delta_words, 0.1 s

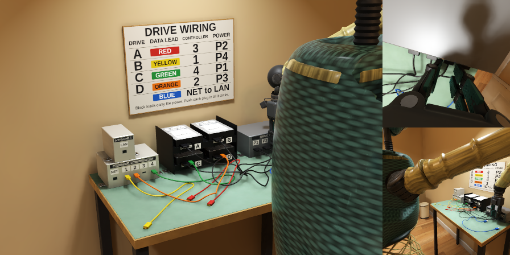R 306 557 1575, 2 100 -5, 90 1 43, 29. Base. Camera 619, -1 30 95, 100 3 0

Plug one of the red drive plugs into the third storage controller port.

R left 2 up 22 near 19 ccw 3 B500500500
